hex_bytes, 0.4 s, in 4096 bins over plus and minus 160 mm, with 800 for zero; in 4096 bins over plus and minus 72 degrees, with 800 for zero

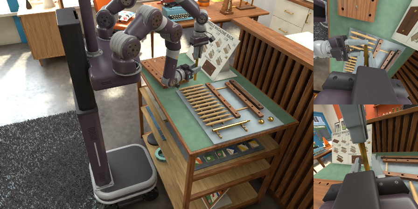R 229 737 1292, 76 1 65, 65 1 -76, 34. L 230 665 1292, 0 100 1, 89 0 46, 14. Base. Camera 908, 0 62 79, 100 1 0

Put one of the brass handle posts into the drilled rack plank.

7D48B66477CD7A07E3A428D67967E5800800800FF4800800800
